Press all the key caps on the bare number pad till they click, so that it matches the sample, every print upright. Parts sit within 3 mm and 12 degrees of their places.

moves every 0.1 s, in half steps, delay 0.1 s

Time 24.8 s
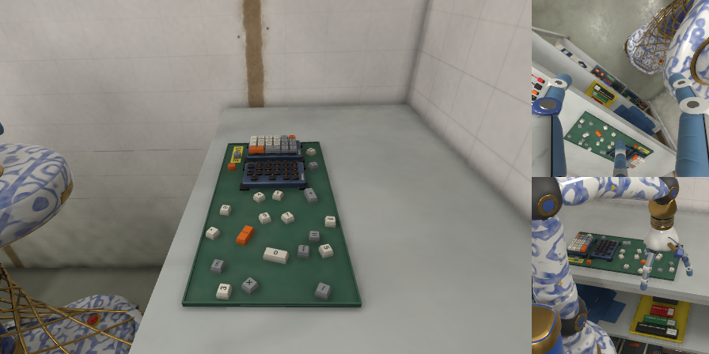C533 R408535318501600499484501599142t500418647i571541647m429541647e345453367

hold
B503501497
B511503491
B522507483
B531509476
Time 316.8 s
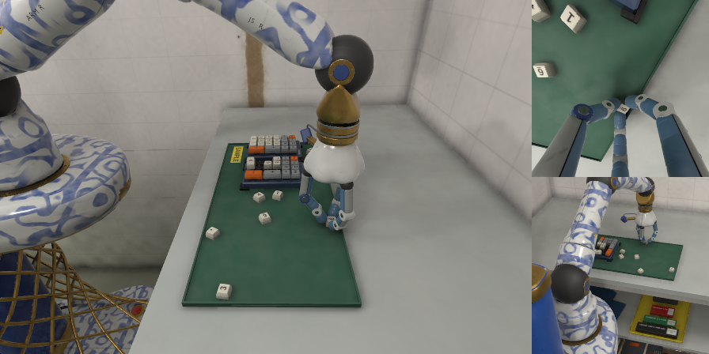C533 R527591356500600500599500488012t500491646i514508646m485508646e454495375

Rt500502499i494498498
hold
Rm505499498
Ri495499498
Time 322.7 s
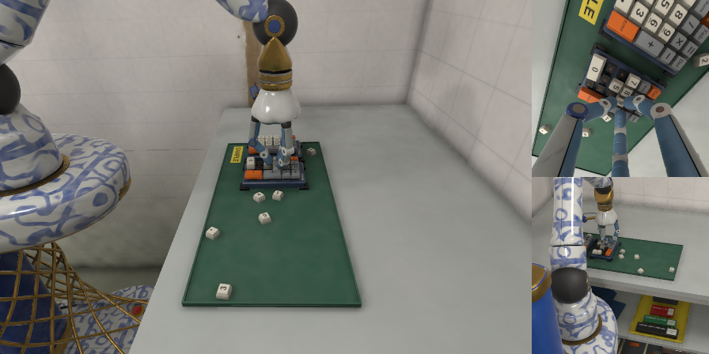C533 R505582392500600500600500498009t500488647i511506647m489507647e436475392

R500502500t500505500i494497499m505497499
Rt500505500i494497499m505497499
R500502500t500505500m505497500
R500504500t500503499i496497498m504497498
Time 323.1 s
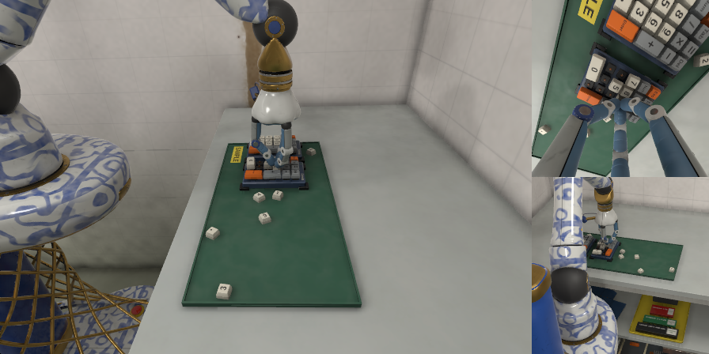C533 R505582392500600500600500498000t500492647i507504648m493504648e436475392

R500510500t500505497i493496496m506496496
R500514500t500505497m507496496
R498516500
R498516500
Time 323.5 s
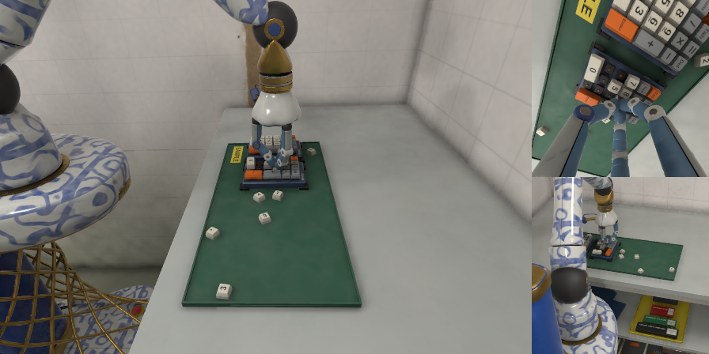C533 R505583392501600500600499498000t500492647i506503647m493503647e437475392

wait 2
R498506500t500503498i496498498m504498498
R498496499t500494500i505504500m495503500
R498492492500502502500t500484500i514509500m486508500
R496490482500506500500t500482500i516510500m484510500
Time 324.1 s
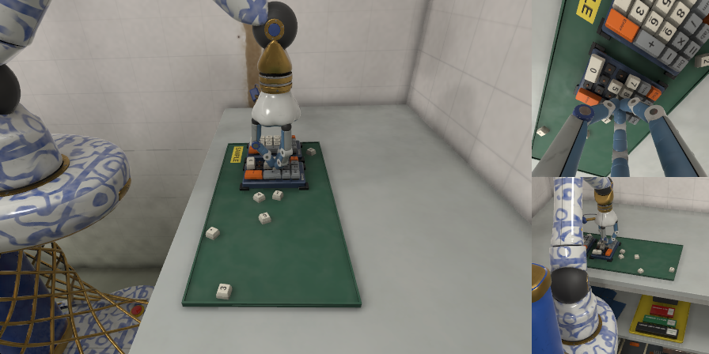C533 R505583392500600500600500498003t500489647i508504646m492504646e436475392

R492494459500512500500
R486498433500520500500i507504500
R480498408500528500500
R477498394500532500500
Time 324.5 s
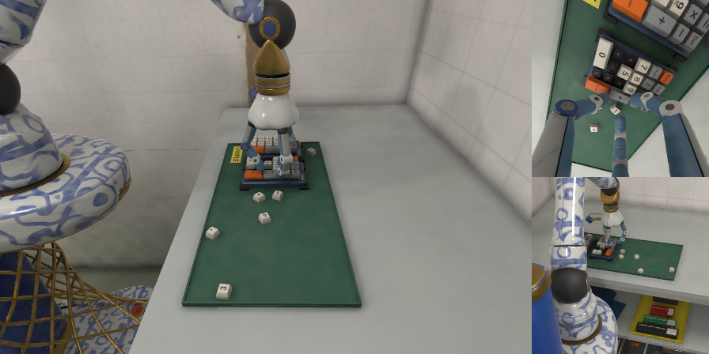C533 R503582380500600500599500485037t500473647i522513647m477513647e435473387

R481502404500530500500
R486508423500524500500
R491516453498516500500
R494524477498508500500
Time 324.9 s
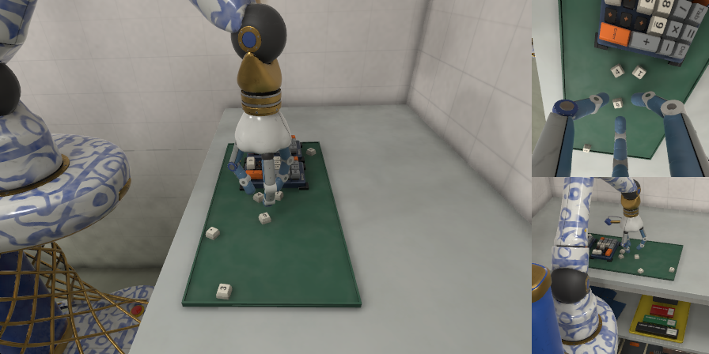C533 R499583361500600501594500466038t500473647i523513646m477513647e436473381

R498522490
R499516496
R498508500
hold
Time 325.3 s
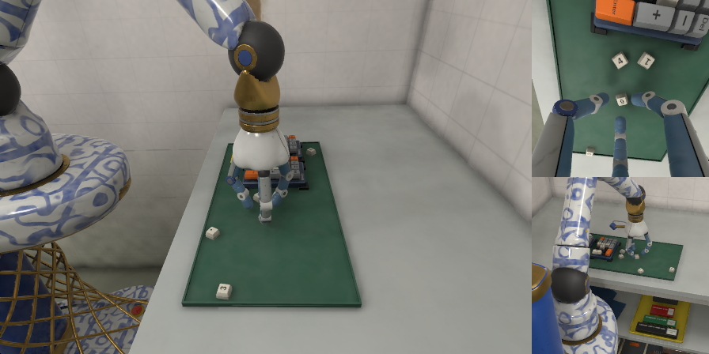C533 R498587359500600500593500464038t500473647i523513646m477513647e437474380

hold
hold
R500510500t500506500i496497500m505497500
R500518500
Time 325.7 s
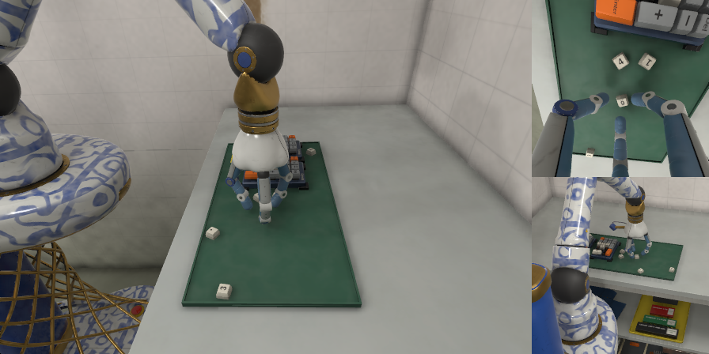C533 R498588359500600500593500464036t500474647i522513646m477513647e438475380

R500518500t500506500
R500512500t500506500i496498500m505497500
R500506500t500506500i496498500m505497500
Rt500506500i496498500m505497500
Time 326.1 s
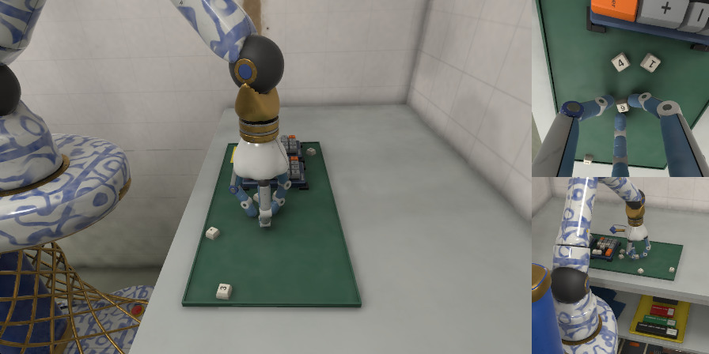C533 R498591359500600500593500464022t500483647i517510647m484510647e439476380

Rt500506500i496498500m505497500
Rt500506500i496498500m505497500
Rt500502499i498499499m503498499
Rt500504497i496497497m505497496
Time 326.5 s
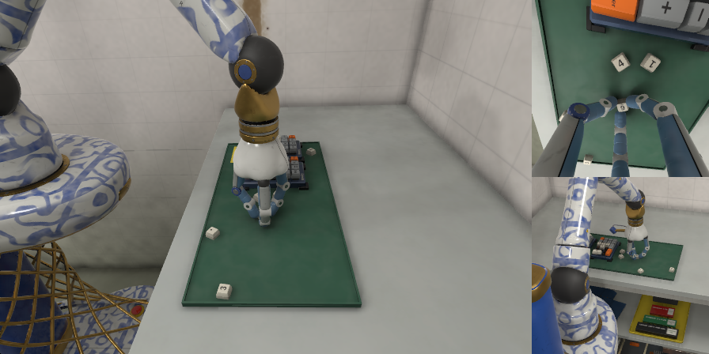C533 R498591359500600500593500464016t500486648i515509647m486508648e439476380

Rm505497496
R500496500
R500490500m504498498
R500482500
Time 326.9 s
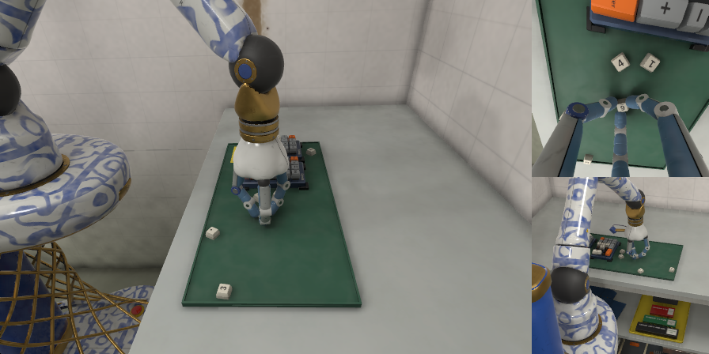C533 R498590359500600500593500464015t500486647i515509646m487508646e439475380

R500476500
R500470502
R501468504500496500500
R499474513500486500500
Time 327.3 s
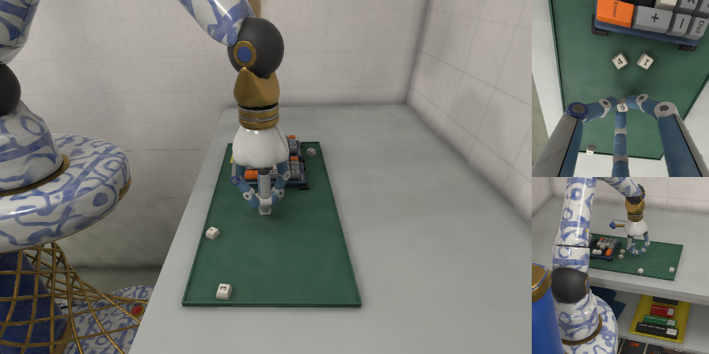C533 R498584360500600500594500465015t500486647i515509646m487508646e436473380

R500482525500474502500e490494511
R502488543500458502500e493496514
R503496557500442502500
R504500567500430500500
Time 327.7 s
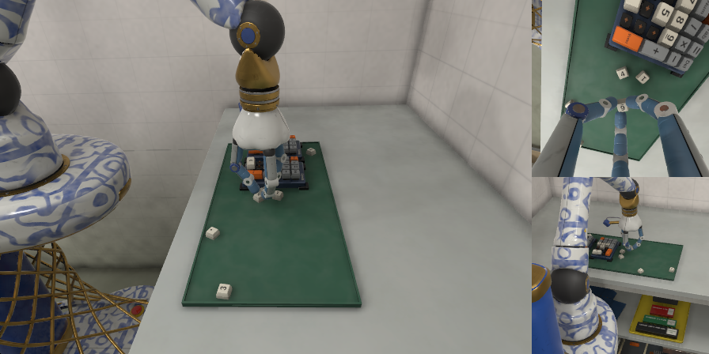C533 R499581368500600500600500495015t500486647i515509646m487508646e434471383

R504500575500422500500
R504500577502422501500
R505500573502428501500
R503500557500442500500
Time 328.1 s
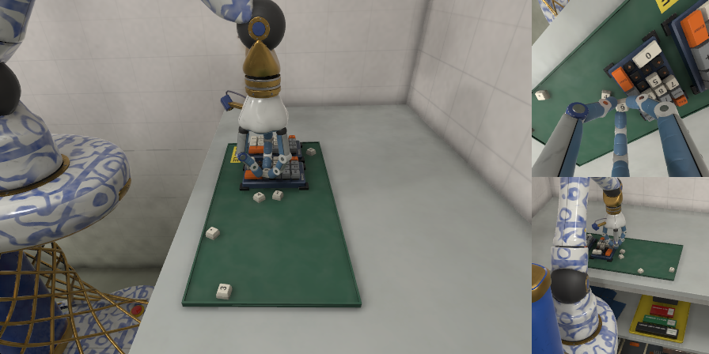C533 R500581385500600500586500551015t500486647i515509646m487508646e433471385

R502498543500456500500
R502500526502472500500
R501502512502486500500
R499500504
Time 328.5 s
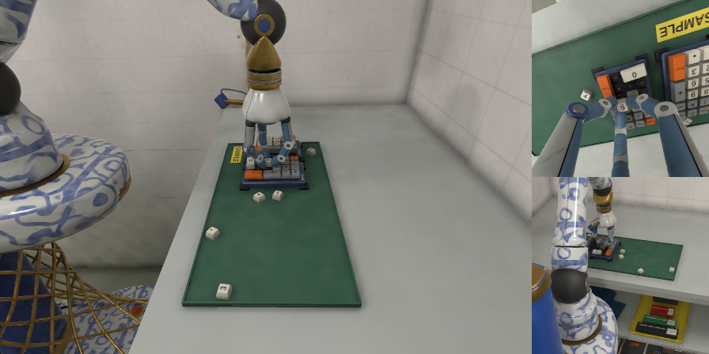C533 R500581391500600500572500570015t500486647i515509646m487508646e433472386

R499500502
hold
Rm503497499
hold
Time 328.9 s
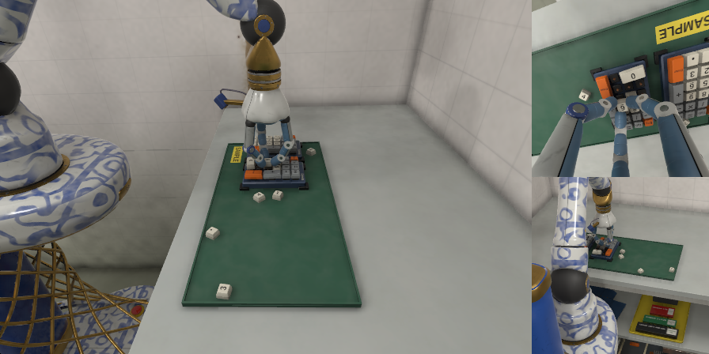C533 R500581392500600500572500570015t500486647i515509646m487508646e433471386

hold
R500502498500498500500
R499504496500496500500
R499506496
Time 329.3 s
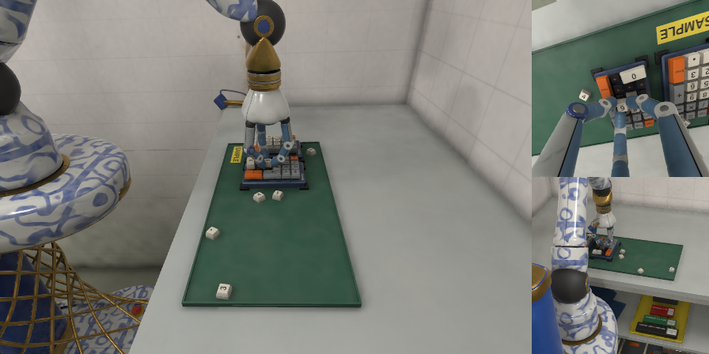C533 R500582391500600500571500571015t500486647i515509646m486508647e434472386

R500506498
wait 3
Rt500502499i498499499m502499499
R502498500t500501500i499500500m501500500
R500494500t500499500i501500500m499501500
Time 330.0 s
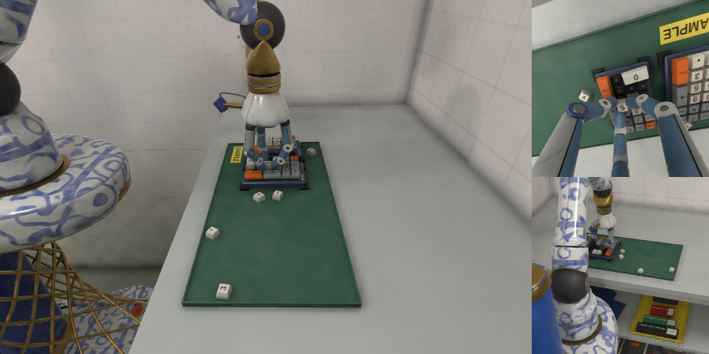C533 R500583391500600500570500571016t500486647i515509646m486508647e434472386

R500492500t500498500i502501500m498501500
Rt500497500i502501500m498501500
Ri502501500m498501500
Rt500497500m498501500
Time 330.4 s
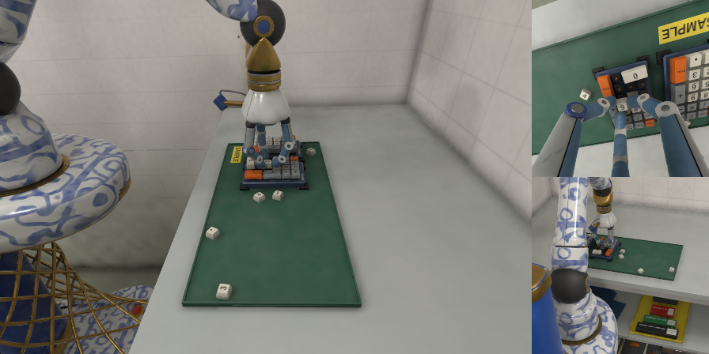C533 R500582391500600500570500571020t500483647i517510646m484509647e434472385

Ri500499500
Ri499499500
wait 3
R501500504t500506500i496498501m505497500
R501500506
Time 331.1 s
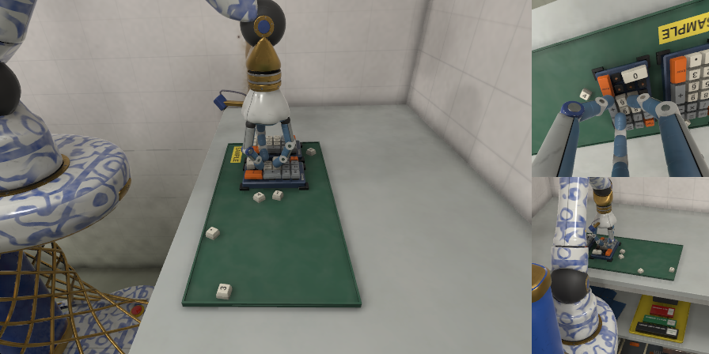C533 R500582391500600500570500571023t500481647i517509646m483510647e434472386

Rt500506500i496498500m506497500
Rt500506499i494497499m506496499
R500500500t500506499i495497499m506497499
R500502500t500505500i495497500m505497500
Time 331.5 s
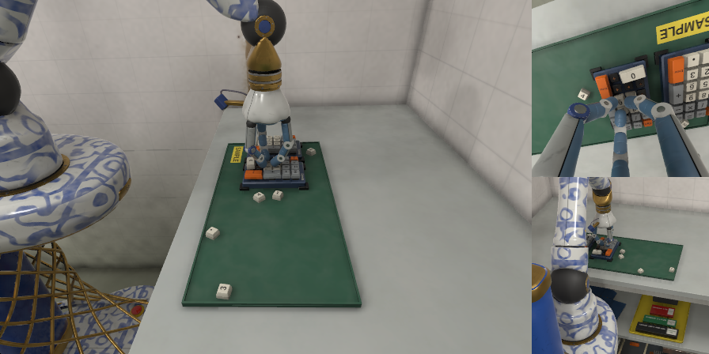C533 R500582392500600500570500571008t500489646i511507647m490506647e434472386

Rt500504500i496497500m505497500
Rt500504500i496497500m504497500
R500502500t500502500m502498499
R500506500t500505498i494497497m506496496
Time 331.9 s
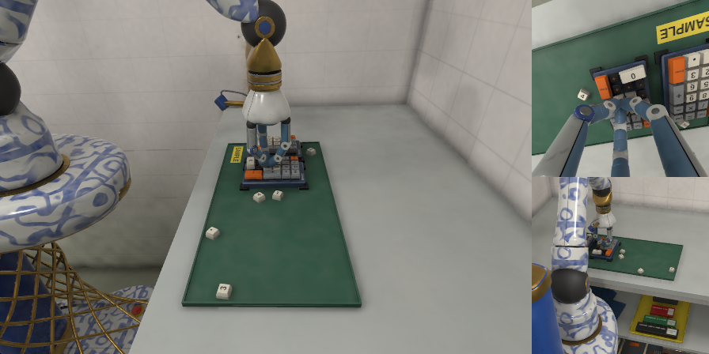C533 R500582392500600500570500571000t500493647i508504647m493504648e434472386

R500506500500506500500m507496496
R500502500500514500500
R500502500500518500500t500507496i491495495m509494495
R500504500500516500500m510494495
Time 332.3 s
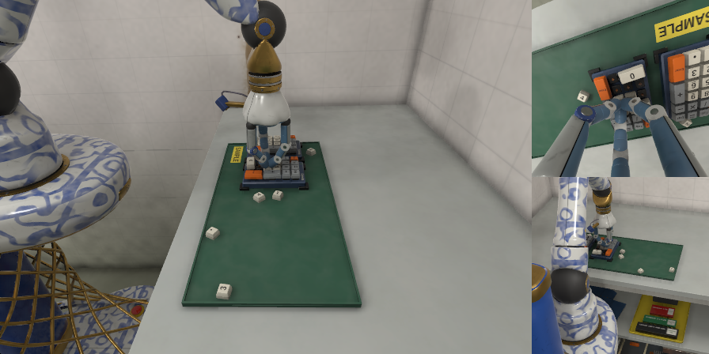C533 R500583392500600500575500566000t500493647i507504647m494504647e434472387

R500506498500510500500t500508496i490494494m511493494
R498510499m510494494
R498514500t500507497i492495495m508494495
R498516500
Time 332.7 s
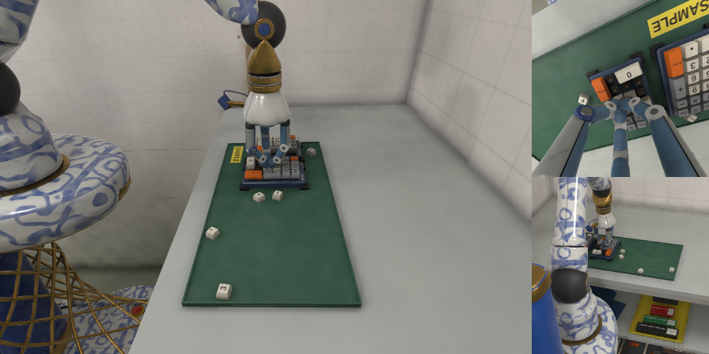C533 R500583392501600500579499561000t500494647i507504647m495504647e434472387

R498516500i491495495m509494495
Rt500508496i490494494m510493494
Rt500509495i489494493m511493493
Rt500510495i488493492m512492492
